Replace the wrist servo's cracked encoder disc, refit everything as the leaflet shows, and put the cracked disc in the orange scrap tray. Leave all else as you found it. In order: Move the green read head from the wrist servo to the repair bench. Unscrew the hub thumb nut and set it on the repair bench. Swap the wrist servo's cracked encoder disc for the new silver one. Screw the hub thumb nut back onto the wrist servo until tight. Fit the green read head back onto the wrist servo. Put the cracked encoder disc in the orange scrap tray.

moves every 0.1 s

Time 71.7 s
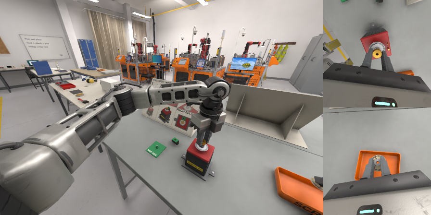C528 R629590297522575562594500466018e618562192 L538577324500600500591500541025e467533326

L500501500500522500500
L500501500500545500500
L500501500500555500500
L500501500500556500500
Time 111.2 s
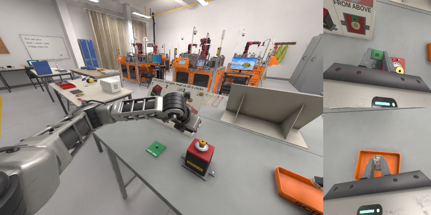C528 R629590297523575562594500466018e618562192 L532573342542577549576500435031e440547325

L530493471500496500500
L524501477500497500500
L516506484500498500500
L508508491
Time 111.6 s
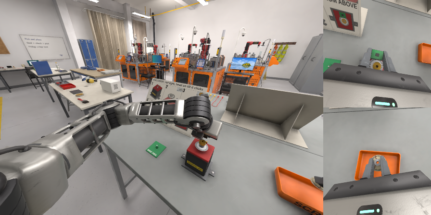C528 R628590297522575562594500466018e618562192 L543573332539577551579500439031e454547326

L503506497
L501504499
hold
L500500500
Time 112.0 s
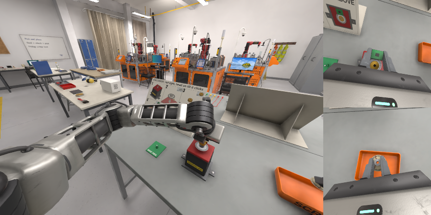C528 R629590297522575562594500466018e618562192 L544575331540577551579500439031e455549326

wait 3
L500501500
L500502500500499500500
L500504500
L501505500
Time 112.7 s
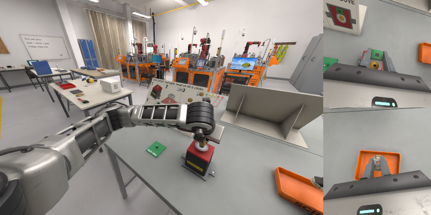C528 R629590297522575562594500466018e618562192 L544575331539577551580500439031e456549326

L500505500
L500505500
L500505500
L500505500
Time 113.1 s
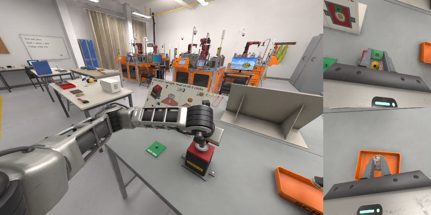C528 R629590297522575562594500466018e618562192 L544578331539577551580500439031e455550325

L500505500
L500505500
L500504500
hold
